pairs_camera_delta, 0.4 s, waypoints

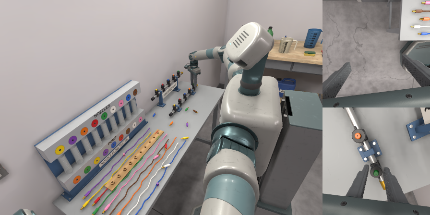R 287 -202 1662, 9 82 57, -43 -49 76, 37. L -235 441 482, 9 82 57, 40 -55 73, 128. Base. Camera 876, -9 -82 -57

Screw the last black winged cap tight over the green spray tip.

R: position x=-3 y=-32 z=-28 rotation rx=+0.1 ry=+0.0 rz=-0.1 grip=+6 | L: position x=+0 y=+1 z=+0 rotation rx=+0.1 ry=+0.0 rz=+0.0 | base forward=+0 left=+0 turn_left=+0.0
